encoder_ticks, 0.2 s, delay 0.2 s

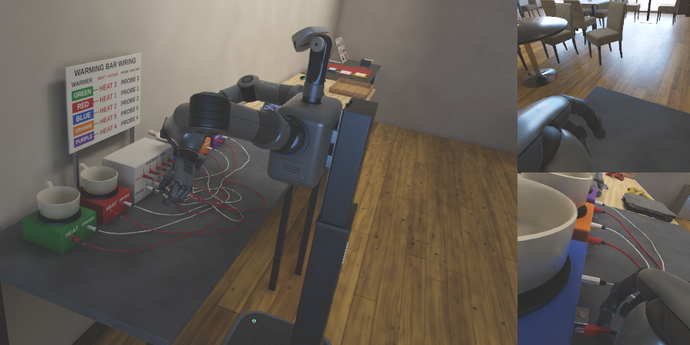R joints 82 39 -100 79 -108 93 -3, 552 -166 29, 32 -6 -94, -33 -94 -5, 0, tips 17 33 108, 25 54 110, 6 46 63, -14 43 56. L joints 106 91 -117 131 -103 101 24, 370 354 179, 43 30 -85, 71 -69 11, 28, tips 17 -16 107, 27 -77 109, 6 -44 75, -13 -40 66. Torso joints 700. Base. Camera -207 1378 827, 25 -88 -41, -93 -33 13
2984,2487,913,2952,814,3104,2016,0,17,33,108,25,54,110,6,46,63,-14,43,56,3251,3084,716,3538,871,3196,2315,28,17,-16,107,27,-77,109,6,-44,75,-13,-40,66,700,0,0,2048

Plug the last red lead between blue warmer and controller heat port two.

2984,2483,913,2939,813,3101,2008,0,22,47,102,24,42,102,6,45,62,-14,43,57,3251,3084,716,3538,871,3196,2315,28,18,-17,107,27,-77,109,6,-44,75,-13,-40,67,700,0,0,2048
